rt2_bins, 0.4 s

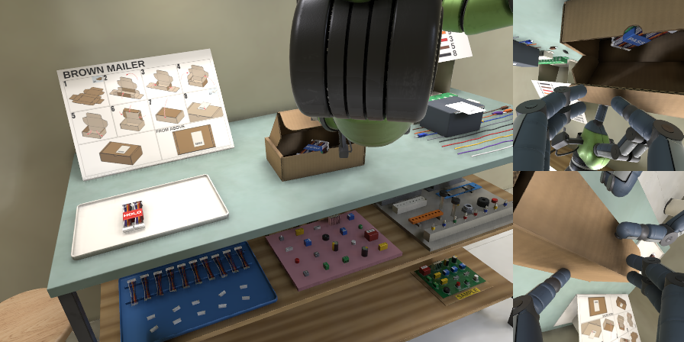R 536 47 155, -8 56 -82, -63 61 48, 69, tips 0 -44 146, 12 42 147, -12 43 147. L 462 29 149, 81 -47 -36, 50 87 0, 30, tips 0 24 145, 12 -23 146, -12 -22 146. Base. Camera -229 453 443, 84 -27 -47, -34 -94 -8

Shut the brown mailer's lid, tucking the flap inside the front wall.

0 127 128 127 133 132 125 114 128 128 128 128 128 128 128 128 128 137 127 117 126 123 128 194 128 127 128 128 128 128 128 128 128 128 128 128
